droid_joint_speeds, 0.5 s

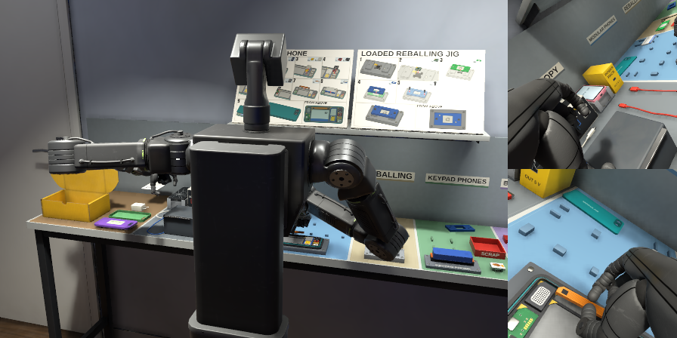R joints 28 27 -58 117 10 -80 69, 451 -19 35, 1 22 -97, 100 -1 1, 0, tips 14 30 91, 15 46 92, 6 38 53, -8 35 47, -18 35 43. L joints 93 108 -107 110 135 -42 -56, 385 419 172, 15 -30 -94, -81 51 -29, 39, tips 12 -4 96, 12 -74 97, 5 -36 62, -8 -33 55, -18 -33 49. Torso joints 769. Base. Camera -1007 -287 667, 93 26 -26, 27 -96 0

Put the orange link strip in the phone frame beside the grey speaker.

[-0.03, -0.01, 0.00, -0.02, -0.04, 0.00, 0.04, 1.00, 0.000, 0.000, 0.000, 0.000, 0.000, 0.000, 0.000, 0.000, 0.000, 0.000, 0.000, 0.000, 0.000, 0.000, 0.000, 0.00, 0.00, 0.00, 0.00, 0.00, 0.00, 0.00, 0.51, 0.000, 0.000, 0.000, 0.000, 0.000, 0.000, 0.000, 0.000, 0.000, 0.000, 0.000, 0.000, 0.000, 0.000, 0.000, 0.000, 0.000, 0.000, 0.000]
